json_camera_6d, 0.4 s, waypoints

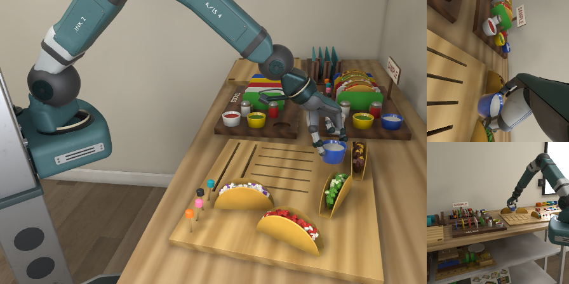R 274 11 820, 23 97 -1, 88 -20 43, 33, tips 15 14 124, 15 80 125, 7 44 64. Base. Camera 495, -6 -88 -46
{"arm": {"position": [0.274, 0.011, 0.820], "rotation": [-0.419, 0.110, 0.901, 0.878, -0.204, 0.433], "gripper": 0.033, "thumb": [0.015, 0.014, 0.124], "index": [0.015, 0.080, 0.125], "middle": [0.007, 0.044, 0.064]}, "base": [0.000, 0.000, 0.000]}

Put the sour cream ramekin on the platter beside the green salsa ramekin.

{"arm": {"position": [0.270, 0.003, 0.837], "rotation": [-0.441, 0.117, 0.890, 0.864, -0.214, 0.456], "gripper": 0.018, "thumb": [0.015, 0.025, 0.123], "index": [0.016, 0.069, 0.124], "middle": [0.007, 0.045, 0.063]}, "base": [0.000, 0.000, 0.000]}
